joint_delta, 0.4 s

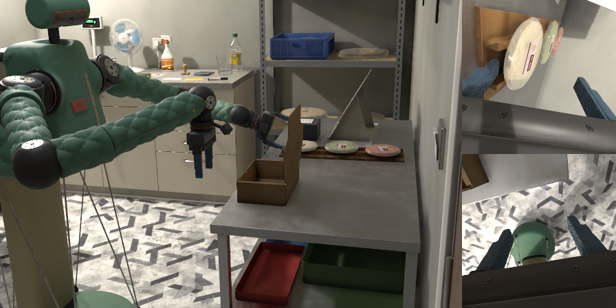R joints 78 53 -74 117 86 -99 62, 685 -230 142, -1 0 -100, 1 -100 0, 80. L joints 27 67 -39 120 7 -48 158, 800 434 78, 94 3 -34, 34 1 94, 110. Torso joints 644. Base. Camera 1243 -1705 666, -29 91 -29, 95 29 -4

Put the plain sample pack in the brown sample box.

R499500500500499501500500 L503473511473505503470500 T501
